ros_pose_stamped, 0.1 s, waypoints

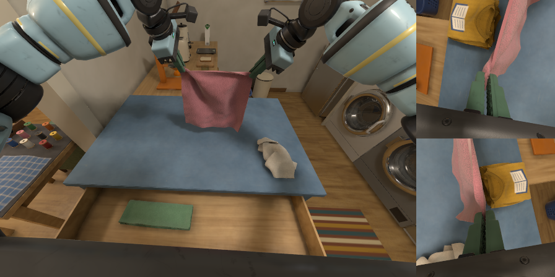R 666 -121 1128, 39 42 -82, 91 -1 42, 3. L 674 119 1140, 42 -21 -88, -90 0 -43, 6. Base. Head 3 48. Camera 182 4 1334, 67 3 -74, 5 -100 0
right_pose: {position: {x: 0.6663, y: -0.1213, z: 1.1280}, orientation: {x: 0.645, y: 0.704, z: 0.298, w: 0.001}}
right_gripper: {position: 0.0035}
left_pose: {position: {x: 0.6738, y: 0.1195, z: 1.1395}, orientation: {x: -0.669, y: 0.703, z: -0.229, w: 0.081}}
left_gripper: {position: 0.0055}
base: {forward: 0.0000, left: 0.0000, turn_left: 0.000}
head: {pan: 0.052, tilt: 0.838}

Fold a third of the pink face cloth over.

right_pose: {position: {x: 0.6704, y: -0.1231, z: 1.1280}, orientation: {x: 0.646, y: 0.703, z: 0.298, w: 0.000}}
right_gripper: {position: 0.0001}
left_pose: {position: {x: 0.6758, y: 0.1196, z: 1.1395}, orientation: {x: -0.671, y: 0.701, z: -0.226, w: 0.084}}
left_gripper: {position: 0.0072}
base: {forward: 0.0000, left: -0.0002, turn_left: 0.000}
head: {pan: 0.057, tilt: 0.837}
